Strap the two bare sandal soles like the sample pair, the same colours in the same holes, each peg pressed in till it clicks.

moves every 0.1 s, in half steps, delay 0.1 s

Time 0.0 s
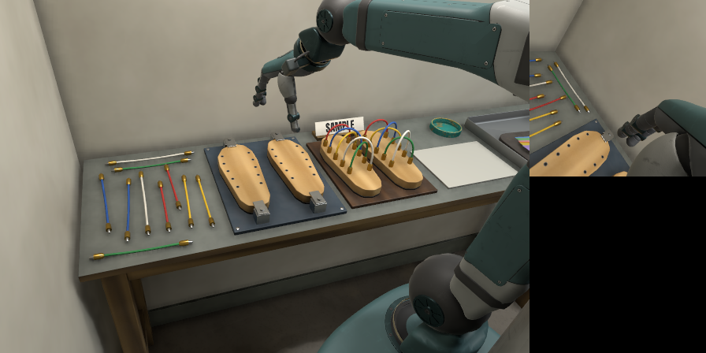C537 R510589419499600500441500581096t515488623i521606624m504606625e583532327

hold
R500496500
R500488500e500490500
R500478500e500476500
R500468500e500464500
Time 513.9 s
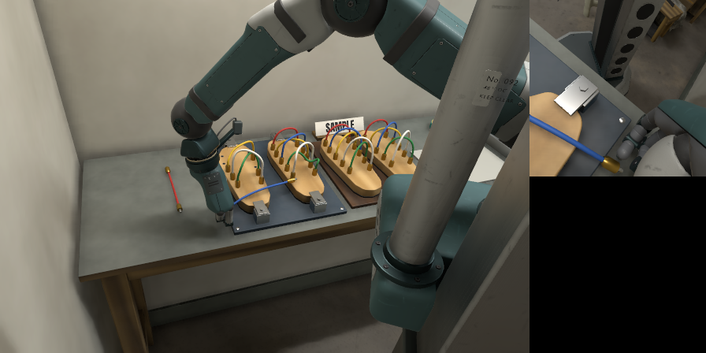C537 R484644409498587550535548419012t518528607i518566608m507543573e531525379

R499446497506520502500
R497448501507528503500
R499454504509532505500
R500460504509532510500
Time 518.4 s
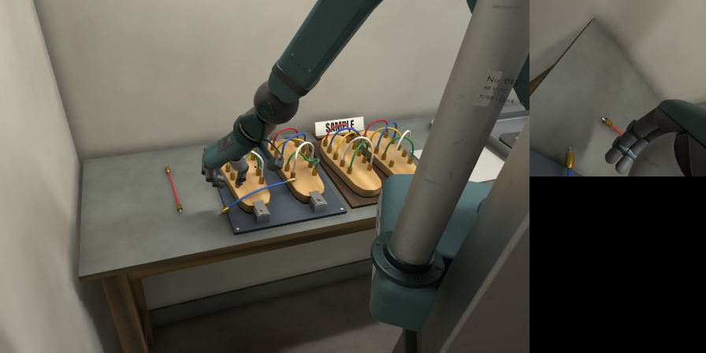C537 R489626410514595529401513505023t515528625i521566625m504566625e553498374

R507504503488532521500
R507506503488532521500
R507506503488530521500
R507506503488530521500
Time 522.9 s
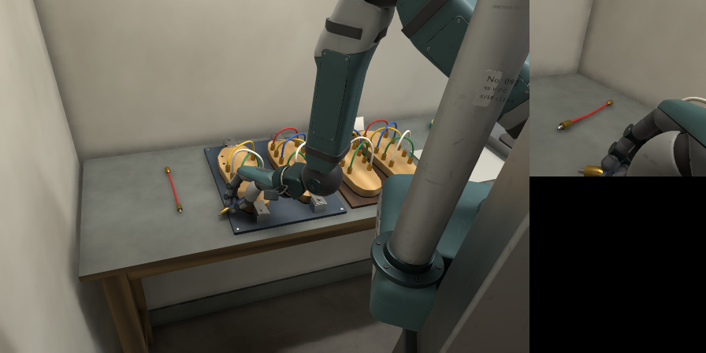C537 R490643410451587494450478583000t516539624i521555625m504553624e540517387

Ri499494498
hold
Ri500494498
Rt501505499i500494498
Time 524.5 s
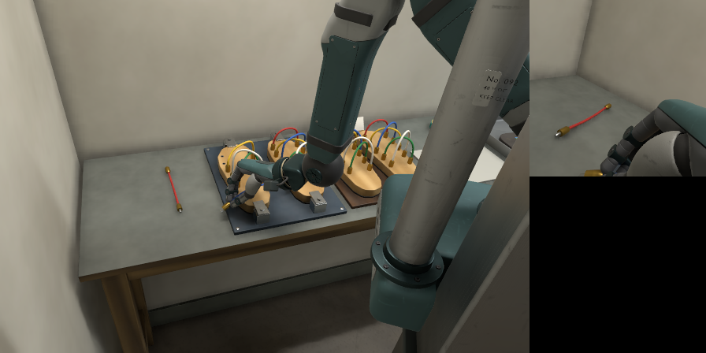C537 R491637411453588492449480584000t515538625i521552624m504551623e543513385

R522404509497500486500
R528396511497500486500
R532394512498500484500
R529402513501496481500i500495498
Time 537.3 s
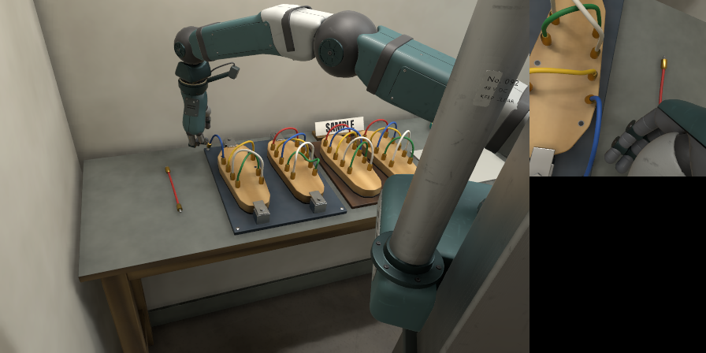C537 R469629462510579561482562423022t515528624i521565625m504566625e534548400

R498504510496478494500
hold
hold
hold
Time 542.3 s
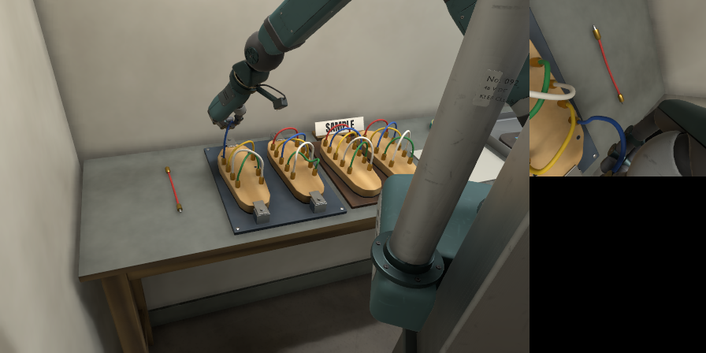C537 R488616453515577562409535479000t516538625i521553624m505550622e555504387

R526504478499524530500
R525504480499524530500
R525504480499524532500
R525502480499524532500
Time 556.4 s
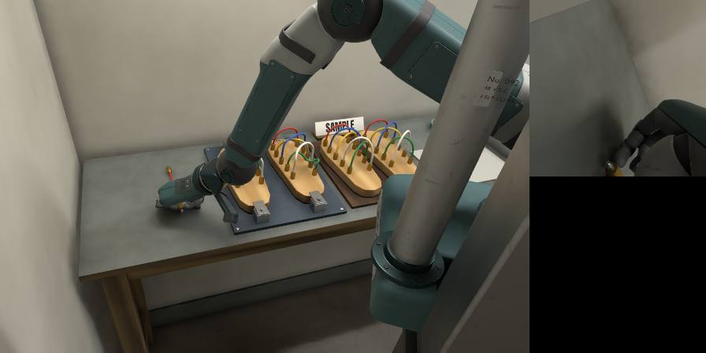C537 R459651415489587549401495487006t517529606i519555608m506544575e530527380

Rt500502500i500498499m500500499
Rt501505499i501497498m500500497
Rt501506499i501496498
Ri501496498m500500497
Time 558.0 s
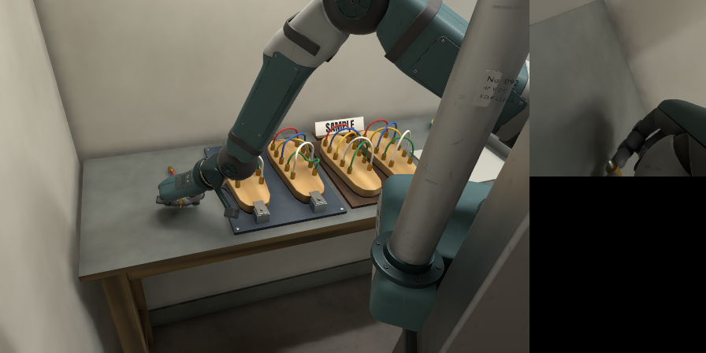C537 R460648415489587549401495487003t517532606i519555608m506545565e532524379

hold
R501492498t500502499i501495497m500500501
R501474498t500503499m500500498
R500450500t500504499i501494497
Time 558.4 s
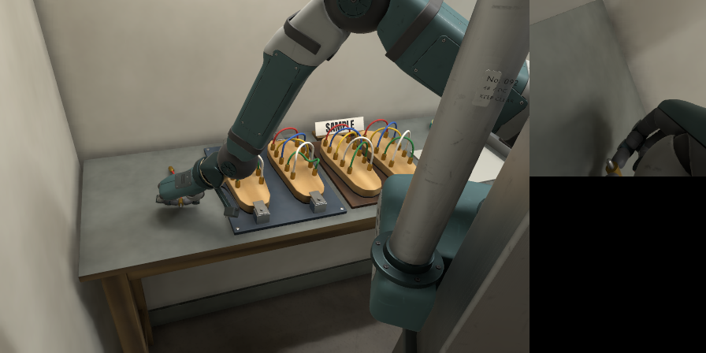C537 R460647415489587549401495487003t518532606i519554608m506544567e532524379

R502428501t500504498m500500497
R503412499496502499500i501493496m500501498
R502402494493504495500
R501400492486508491500i502492495
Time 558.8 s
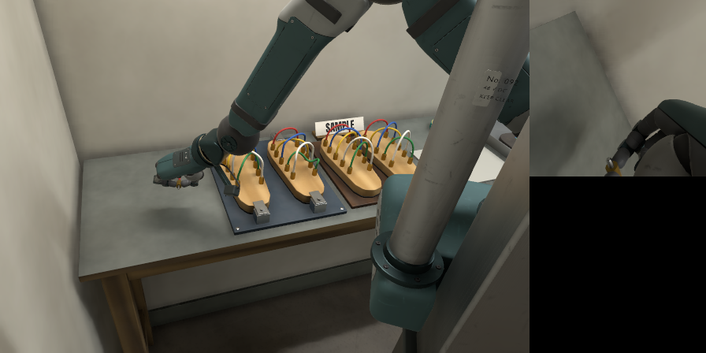C537 R460631415490587548401495488002t518533607i519555609m506545563e538514377

R503410486478512485500
R504428484473516481500
R501446485474518479500t500504497i501491495
R502464488474520479500t499503497i500492495m500500499
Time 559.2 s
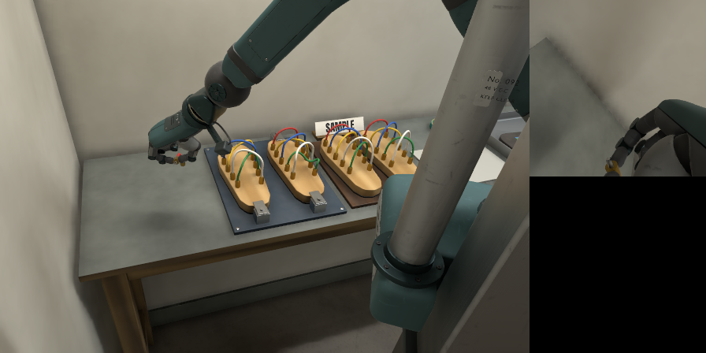C537 R461614412503594534400504497002t518533607i520555609m506545563e546503372

R502478488476520478500t500502498
R502488488476520478500
R502494488478522479500
R502500490479524477500
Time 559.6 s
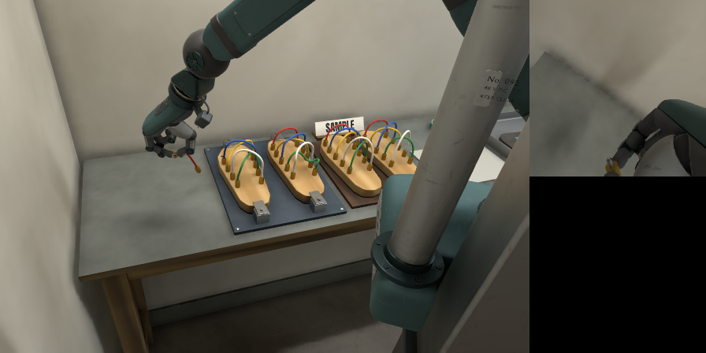C537 R462610408521596516402520509003t519533607i519555609m506545562e546503372

R502500490479524477500
R502500490481524476500
R502500490483522476500
R502502488483524476500
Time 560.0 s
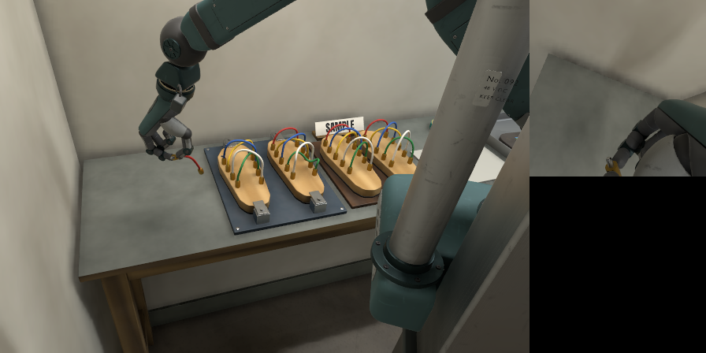C537 R463610405538592497410538522003t519533607i519555609m506545562e542507373

R502502488484524475500
R502500488487524473500
R504500491487524473500
R504502491489524474500
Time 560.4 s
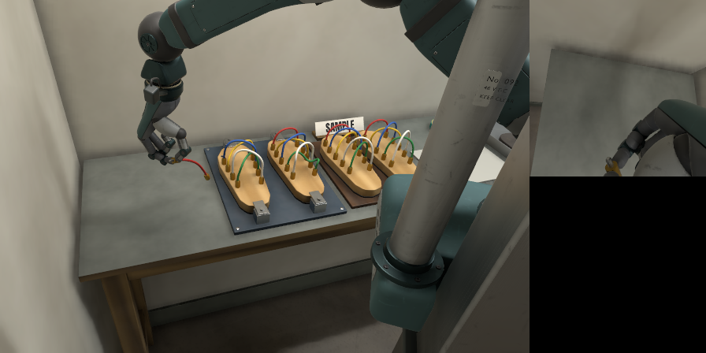C537 R464610402552583479423556531003t519533607i519555609m506545562e536515375

R508502490491524473500t498503498
R519502495490526475500
R540502507494528476500
R565500521496526483500
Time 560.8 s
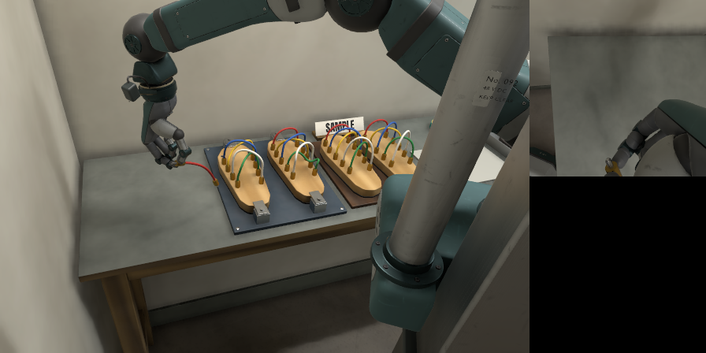C537 R467610400561570463441571539002t518533607i519555609m506545562e532523378

R586500533497520490500
R596498541499518497500t500503497
R599500542500518500500t500504496i502491494
R590510539500518500500t499505496i502490494
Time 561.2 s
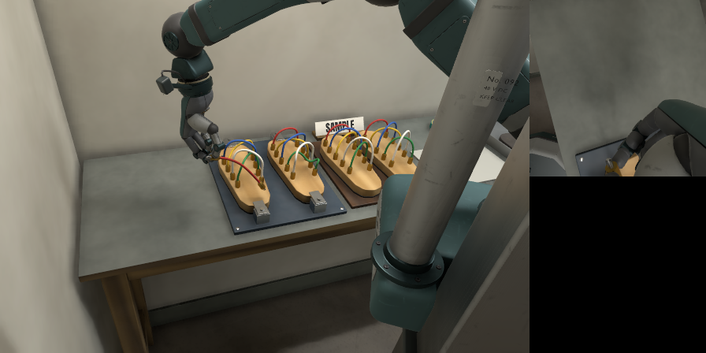C537 R485610407558566453452575546002t518533607i519555609m506545562e539516382

R570534529500514500500t499507495i502489493
R537560514i503488493
R495582496500498500500t500508494i502487491
R467590485500494500500t501506496i500488492
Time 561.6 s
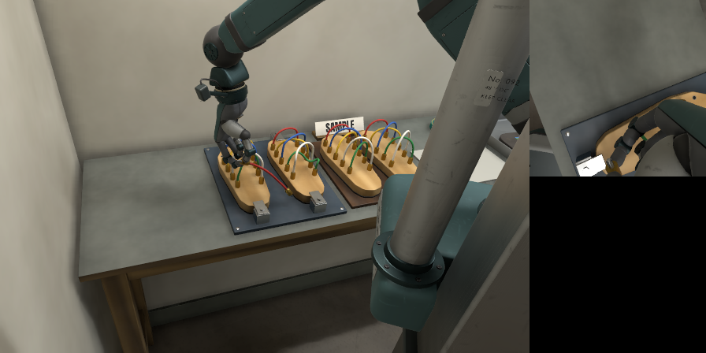C537 R497619412554566448456575550002t516534607i519555609m506545562e545511386

R460588480500492500500t501505496i502489493
R466578483500494500500t501506496i502488492
R475568488500494500500t501507495i501487491
R481556493t501506496i498489492
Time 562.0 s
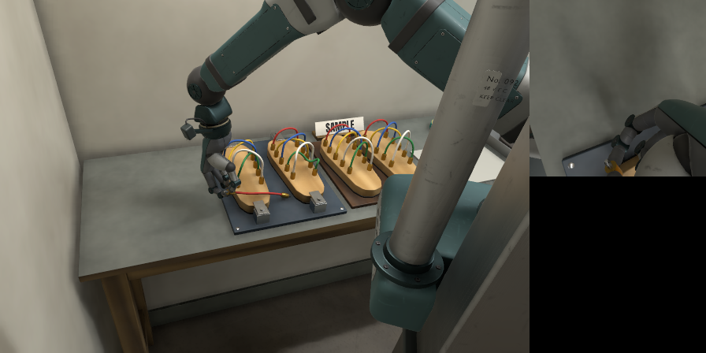C537 R490636409557566451454575547001t517534606i522554609m506545562e536524387

R487546495t501503498i500492495
R491532496501498503500t500501499i501493496
Rt500501498
Ri500493496
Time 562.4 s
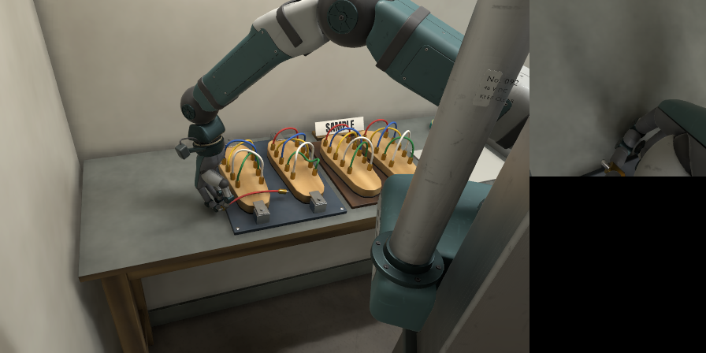C537 R487645408558566452453575546002t518533607i520554609m506545562e532531388

hold
hold
Rt500502498i501496497
Rt500501499i500499499
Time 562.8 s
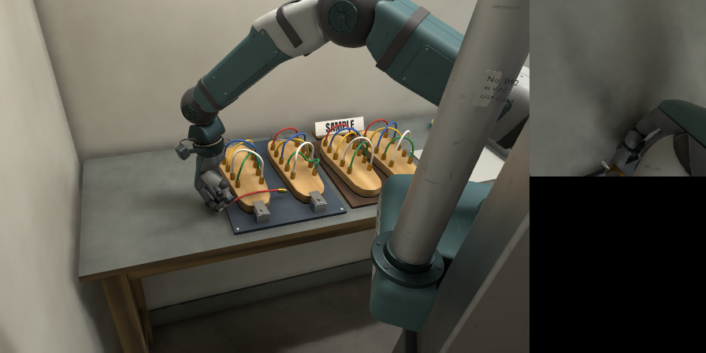C537 R487645408558566452453575547002t518533607i519554608m506545562e532531388

Rt500499500i500501500
Rt500496501i500503500
Rt499494501i499506500m500500501
Rt499491500i499513499m500499505
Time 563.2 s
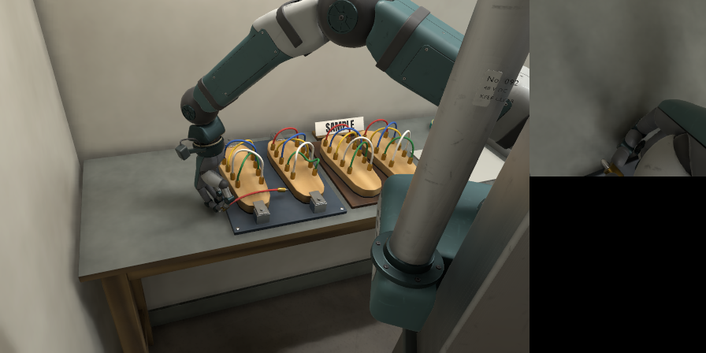C537 R487645408558566452453575546006t518530607i520556608m506545562e532531388

Rt499497499i498509499m500499506
Rt500502499m500500506
R500498500i499500500m500500506
R497488503m500500505
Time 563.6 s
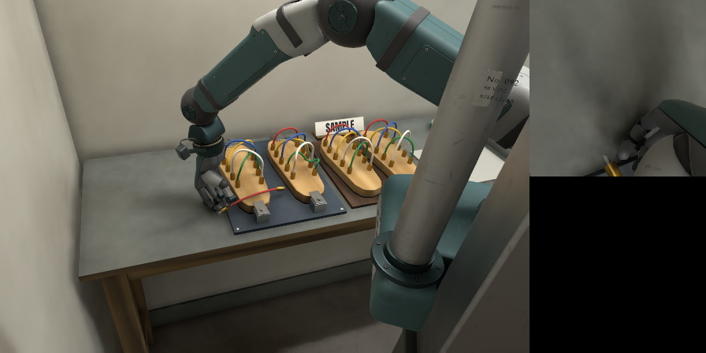C537 R487645408558566452453575546014t517527606i518566607m506544569e532531388

R493472506m500499504
R493456506m500499503
R497440503
R503426497m500500501
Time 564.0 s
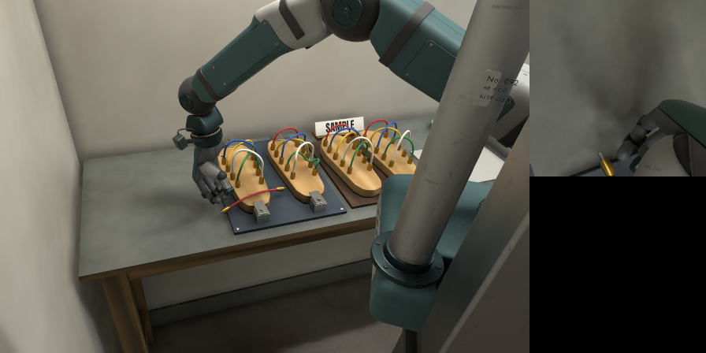C537 R486638409558566452453575546011t517529606i517566608m506543574e533529388

R509424493
R509450493
hold
hold
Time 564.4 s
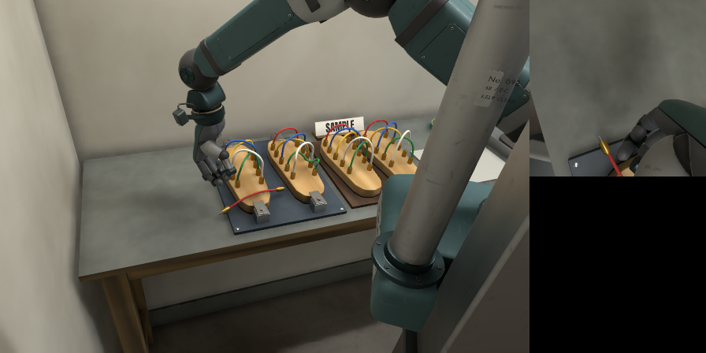C537 R487626408557566452452575547011t517529606i517566608m506543574e537520385

hold
hold
hold
Rt500496505i499505507m500500505
Rt500485515i498518516m499506524
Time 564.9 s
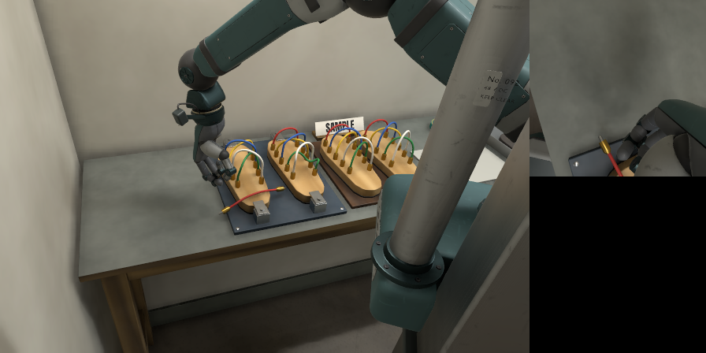C537 R487626408558566452453575546011t517529606i517566608m506543574e537520385

Rt499471517i501532516m498530544
Rt500468512i503530509m495554543
Rt499474503i505518501m498550526
Rt498487499i504509498m502534507
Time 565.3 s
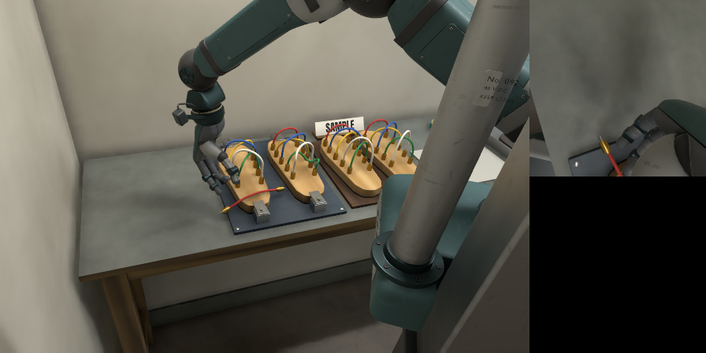C537 R487626408558566452453575546065t517503624i517597626m502568618e537520385

Rt498493499m502518501
hold
Rt500501500i500500501m501500500
R502500501504504506500t500514502i500483502m500489500
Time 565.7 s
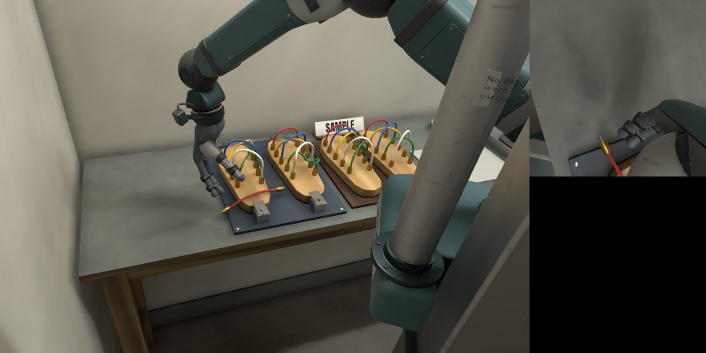C537 R487626408558566452453575546096t515488623i521605624m504605626e537520385

R506500500513508518500t500515502
R511500500517510528500m500489500
R513500501518510531500t500506500i500491499m500489499
R513502501518512531500i500490500m500489500
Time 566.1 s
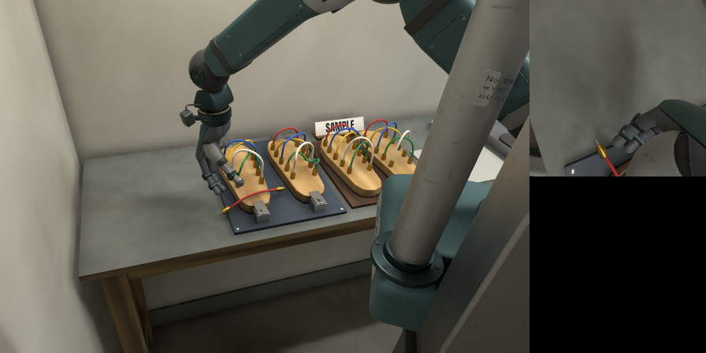C537 R488627408548575455447566554076t515501626i521589626m504594626e541514383

R512504502516512530500t500501498i500489500m500488500
R513502501516512530500t500507499i500488500m500488500
R513502501516512532500t500510500i500488500m500488500
R513504501516512532500t500511500i500488500m500488500
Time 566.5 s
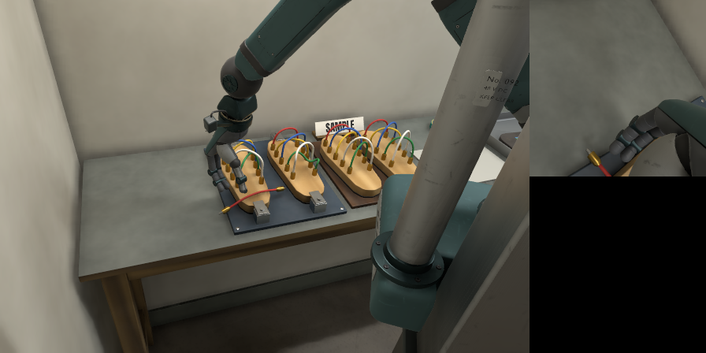C537 R489628409527588462440546565058t515506625i521577626m504580625e548505380

R513504501516510532500t500511500i500494500m500490500
R513504501516510532500t500511500i500496500m500495500
R513506501516510532500t500511500m500497500
R513506501516510532500t500501500i500498500
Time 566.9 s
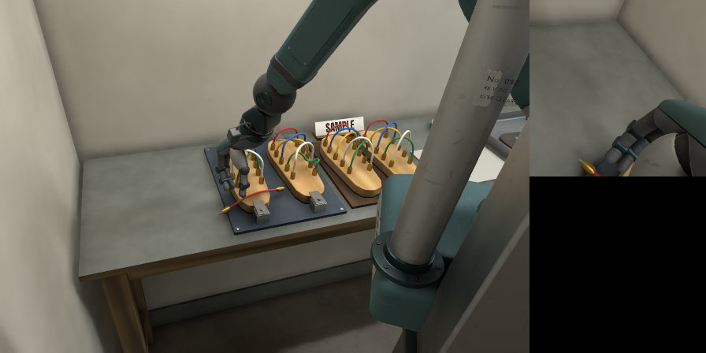C537 R491629409503596471438524574033t515519625i521566626m504567625e553500378

R513506501513510533500t500504499i500496499m500497499
R513506501513510533500i500499500m500499500
R513508501513510533500t500507499i500497499m500498499
R511508500513510533500t500504500i500502500m500501500
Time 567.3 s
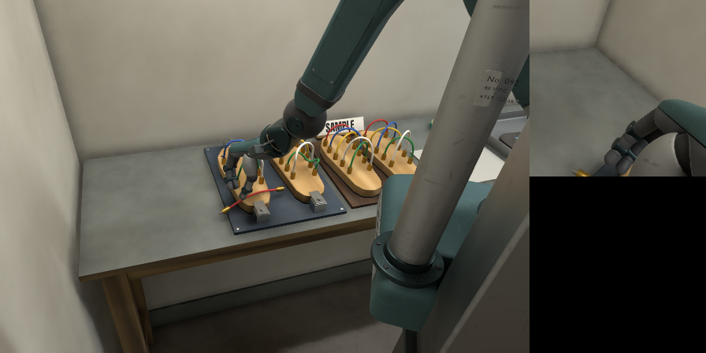C537 R493630409479596482440502580025t515525624i521563625m504565625e554499378

R511508500513508533500t500502500i500499500m500499500
R511508500513508533500t500498501i500502501m500501501
R513508501512508535500t500500501i500502500
R508506501511506528500
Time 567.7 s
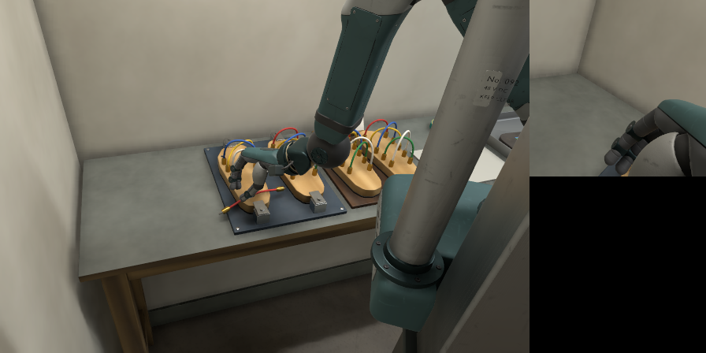C537 R494631410457590493447481583021t515528624i521564625m504565625e550505382

Rt500501500i500501500
hold
hold
R498502499
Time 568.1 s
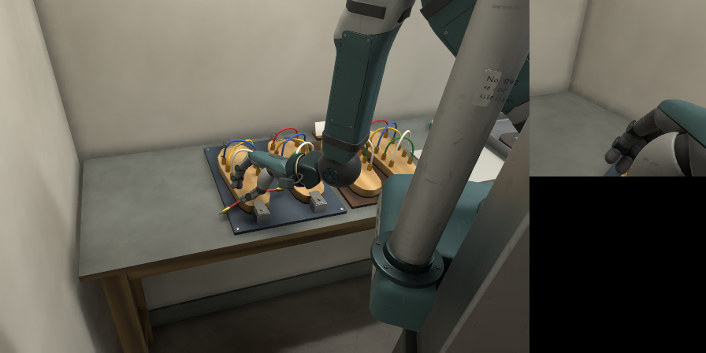C537 R495632410446584498452471583022t515528625i521566626m504565626e546510385

R491518495502498505500
R484534492505496508500
R483540494505496508500
R487536499504498506500
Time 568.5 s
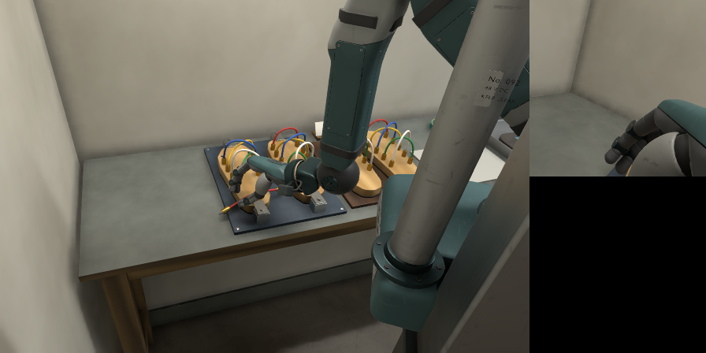C537 R493635409444583499452468582022t515528624i521565626m504565626e542514386

R494530504
R498524506
R499512504
hold
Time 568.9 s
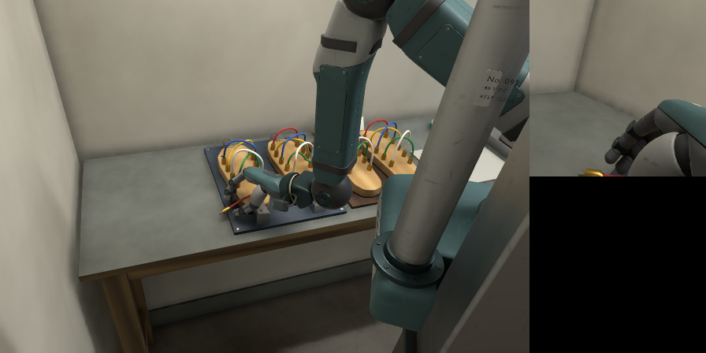C537 R491642410442581500452466581022t515528624i521565626m504565626e538522389

hold
Rt500504500i501497500m500497500
Rt499504500m500496499
R500500500m500496499
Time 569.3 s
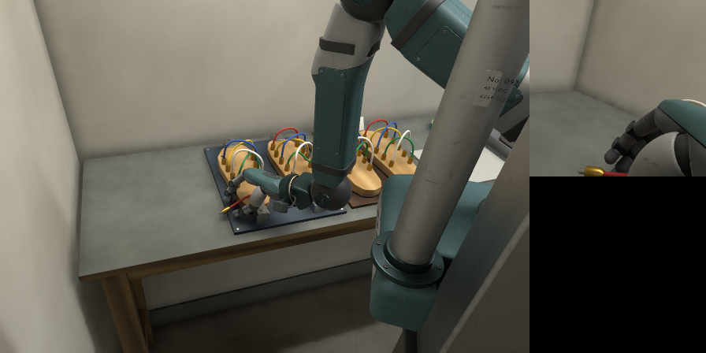C537 R491642410442581500452466581020t515530625i521564626m504564626e538523389

Rt500504500i500497500m500496499
Rt501505500i500497500m500496499
Rt501505500i500497500m500496499
Rt501505499i500496499m500496499
